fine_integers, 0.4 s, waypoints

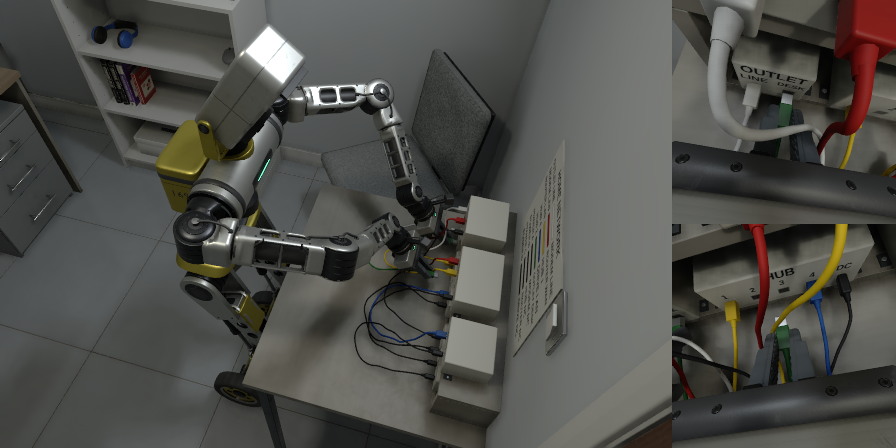R 542 73 57, 65 -1 -76, -1 -100 0, 14. L 581 216 43, 65 0 -76, 0 -100 0, 14. Base. Camera 494 -754 1285, -16 59 -79, 96 28 1
54218,7294,5672,29431,-74,10846,1378,58055,21611,4321,29430,-10,10942,1374,0,0,0

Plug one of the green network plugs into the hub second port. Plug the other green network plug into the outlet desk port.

54227,7315,5594,29438,-68,10828,0,59450,21615,4525,29415,0,10986,0,-25,4,5
